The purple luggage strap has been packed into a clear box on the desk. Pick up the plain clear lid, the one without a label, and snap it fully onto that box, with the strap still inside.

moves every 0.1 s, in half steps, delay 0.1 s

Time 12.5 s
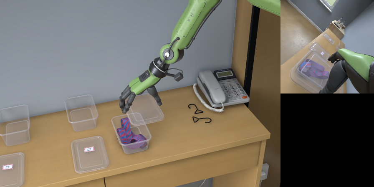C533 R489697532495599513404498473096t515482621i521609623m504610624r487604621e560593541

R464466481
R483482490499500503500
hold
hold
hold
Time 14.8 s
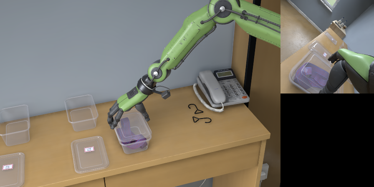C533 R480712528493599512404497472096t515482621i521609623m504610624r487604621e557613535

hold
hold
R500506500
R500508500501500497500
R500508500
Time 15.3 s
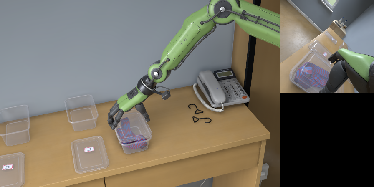C533 R480713528494599513404497472096t515482621i521609623m504610624r487604621e557614535

hold
R500500500
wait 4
R500500500
hold
hold
R500504500
R500510500e500512500
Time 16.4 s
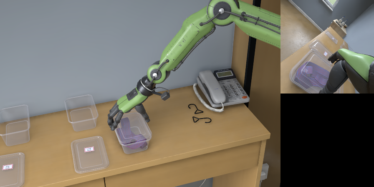C533 R480713528494599513404498472096t515482621i521609623m504610624r487604621e557614534

R500516500e500518500
R500514500e500516500
hold
hold
hold
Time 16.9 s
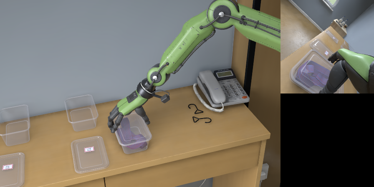C533 R480716528494599513404498472096t515481620i521608623m504610624r487604621e557617534

Rr500499500
Rt500503501i500499501
Rt500499500i500501500r500501500
Rt500498499i500502499m500502499r500502500
Rt500497498i500503499m500504498r500504500
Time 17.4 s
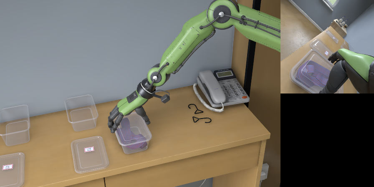C533 R480716528494599513404498472096t515481620i521610623m504610624r487604621e557617534

R500500500t500496497i500504498m500505497r500504499
Rt500496497i500508495m500505497r500511495
Rt500498498i500505496r500509495
Rt500501500
R499496498i500500499
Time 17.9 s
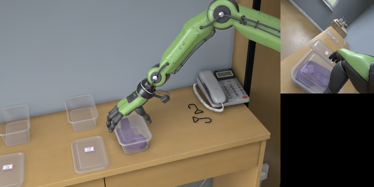C533 R480716528494599513404498472096t515476617i521616619m503616620r487615617e557617534

R499492498497500499500
R500484496496500495500
R502478495493500494500i500500501
R502480495493500494500
R502490499
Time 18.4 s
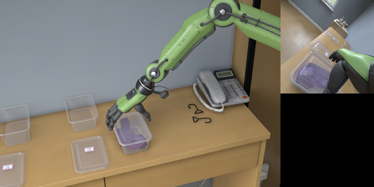C533 R480713527497600509404500472096t515478618i521616618m503616620r487617616e557616535

Ri500499500
hold
Rt500501500i500498501m501498501r500499501
Rt500509505i500489506m501489505r500490506
Rt500512506i500488506m500487505r500487505
Rt500510505i500487505m500488504r500487504
